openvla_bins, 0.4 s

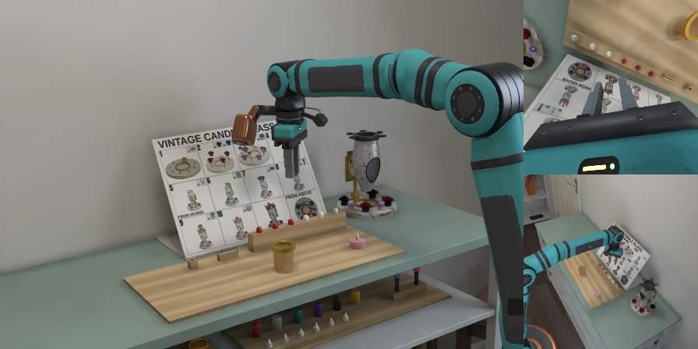R 75 -9 1697, 5 96 27, -37 27 -89, 28. Camera 1424, -4 -96 -27

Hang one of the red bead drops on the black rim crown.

82 180 95 128 122 127 66
